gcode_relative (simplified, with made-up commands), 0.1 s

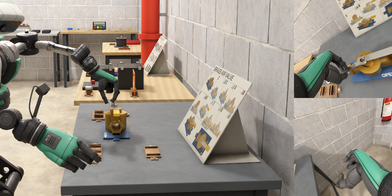R 436 -508 139, 66 45 -60, 57 -82 0, 25, tips 16 19 106, 16 75 108, 6 43 74, -10 40 66, -21 39 60. L 487 287 114, 5 -1 -100, -96 -27 -4, 8, tips 14 -32 124, 24 -55 125, 6 -56 125, -10 -43 56, -22 -42 51. Base. Camera 472 -1676 534, 8 98 -20, 100 -8 0

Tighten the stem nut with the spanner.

T1 G91 G1 X0.0 Y0.0 Z0.0 A0.0 B0.0 C0.0 S25.1
T2 G91 G1 X0.7 Y-0.5 Z-0.7 A0.0 B0.0 C0.0 S0.0
